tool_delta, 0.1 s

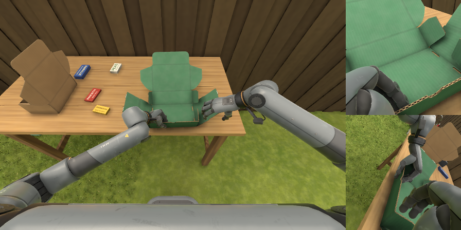R 191 512 358, -2 98 17, -99 -5 15, 68, tips 17 5 123, 27 88 124, 6 91 124, -17 92 121. L -41 603 371, 43 89 -14, -7 -11 -99, 0, tips 16 -41 122, 24 -55 122, 6 -57 123, -13 -57 120. Base. Head 0 54. Camera 644, 0 81 59, 100 0 0

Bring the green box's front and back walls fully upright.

R476523499499494497492t500505500i500496500m500495500r500495500 L496499506494500498500t502475487i499514493m500507497r500502499 B500500500 E499500
